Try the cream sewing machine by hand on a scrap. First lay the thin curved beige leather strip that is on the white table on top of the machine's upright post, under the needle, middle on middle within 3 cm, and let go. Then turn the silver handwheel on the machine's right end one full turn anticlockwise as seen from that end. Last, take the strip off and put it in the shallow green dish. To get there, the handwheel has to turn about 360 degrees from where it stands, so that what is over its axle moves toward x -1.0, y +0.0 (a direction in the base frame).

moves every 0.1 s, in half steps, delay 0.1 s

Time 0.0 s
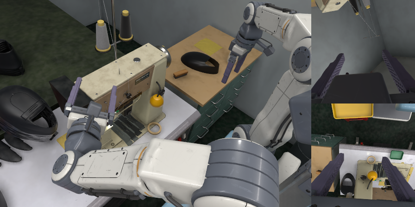C549 R581644415500600500431500428080e586567343 L468611362499507600403475501080e527567278

hold
R499504506493510501500 L498518499494500504500
R497512516483528503500 L494546499487500509500
R494522531469550505500 L490584497475502515500
R491534542455568505500 L488616497465504521500
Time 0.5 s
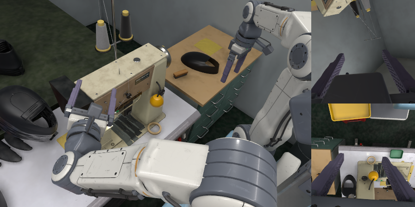C549 R580645417499600495426496433080e586567346 L467615362499511599404473502080e526567279

R488542552445582505500 L487640494455506525500
R486546558439590502500 L489656490449508529500
R484548561436592498500 L488664488445510531500
R483548563436594496500 L487666485442512532500
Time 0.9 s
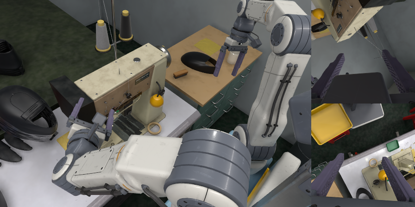C549 R578651425489594469405480475080e586570370 L465636361499533594409462513080e519567281

R482546567436594496500 L484664483440514533500
R479544567435594493500 L480660482438514532500
R478542569435592493500 L478656481436514532500
R477542571433592492500 L477652478436514532500
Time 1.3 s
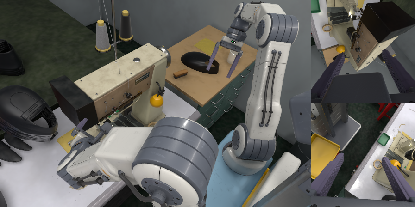C549 R575658435469580448406485531080e589583396 L463662359497561579418453533080e509568286

R478540574432592494500 L476650475435514529500
R482540575431592496500 L477648474435514529500
R483538578432592499500 L478648472436514527500
R484538581431592500460 L479648470436514527465
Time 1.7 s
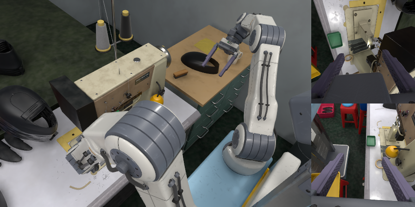C549 R572665447444561443433508574080e596600413 L459686355491584554429457555080e499571295

R484536585428590501460 L477648469437516525500
R482536589428590503460 L475650468437518525460
R478536593424588506460 L472652471437520525464
R473536598423586508500 L467652476441522527500
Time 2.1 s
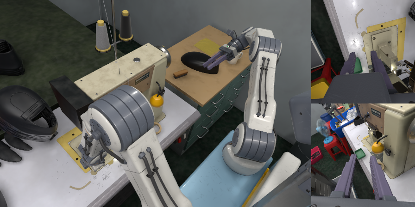C549 R569671462416538461479544587000e605619421 L455713350481596520441472576009e487584316

R462536602420584506500 L460650486444524529500
R451538603417580507500 L451646496450524530500
R432540601414576503500 L444640506454522531500
R413542598411570502500 L439632515459522534500
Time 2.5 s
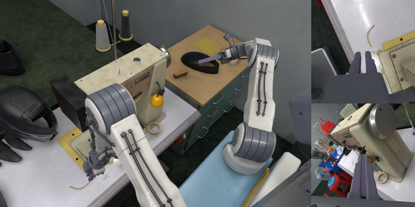C549 R563676476404525484508574566000e607626423 L449733348469595498453487587009e481599332

R397542586414562499500 L443620522466520535500
R391542570419554497500 L449604524471518533500
R398538551431544496500 L456586523477516529500
R412530536444534496500 L465568519483512525500
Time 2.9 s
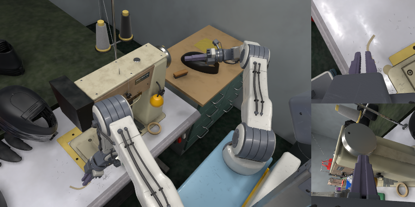C549 R548683489403522505523595521000e601628425 L440752351452586484464497593009e479623346

R437520521461522497500 L475546515489510519500
R464512510 L487526509
hold
hold
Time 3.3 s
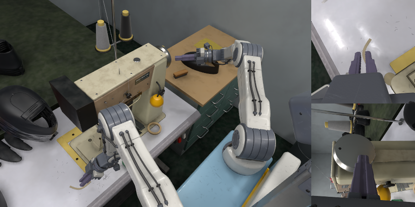C549 R538686492404526512525597498000e594627426 L436760354443580481469500595009e481637351

R498500499498502499500
hold
hold
L498502499500500500509
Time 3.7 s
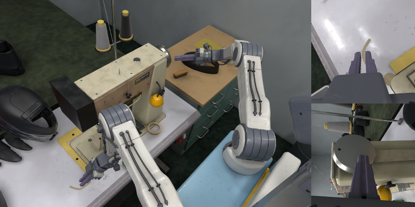C549 R538686492404526512526597496000e593626426 L436760354443580482470500595009e481638351

L493518497
L487538494
L484554492
L484558492
